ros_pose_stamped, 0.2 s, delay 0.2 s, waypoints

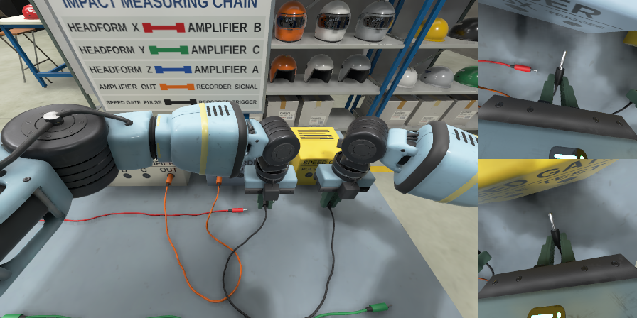R 503 -236 36, 0 1 -100, 0 -100 -1, 14. L 498 -68 37, 0 1 -100, 1 -100 -1, 14. Base. Head 0 44. Camera 212 0 469, 73 0 -69, 0 -100 0
right_pose: {position: {x: 0.5029, y: -0.2359, z: 0.0357}, orientation: {x: -1.000, y: -0.001, z: -0.001, w: 0.004}}
right_gripper: {position: 0.0137}
left_pose: {position: {x: 0.4980, y: -0.0679, z: 0.0367}, orientation: {x: -1.000, y: -0.003, z: -0.001, w: 0.003}}
left_gripper: {position: 0.0137}
base: {forward: 0.0000, left: 0.0000, turn_left: 0.000}
head: {pan: 0.000, tilt: 0.759}

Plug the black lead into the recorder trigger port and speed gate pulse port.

right_pose: {position: {x: 0.5135, y: -0.2372, z: 0.0687}, orientation: {x: -1.000, y: -0.001, z: -0.002, w: 0.004}}
right_gripper: {position: 0.0001}
left_pose: {position: {x: 0.5085, y: -0.0455, z: 0.0707}, orientation: {x: -1.000, y: 0.001, z: 0.002, w: -0.001}}
left_gripper: {position: 0.0000}
base: {forward: -0.0002, left: 0.0006, turn_left: 0.000}
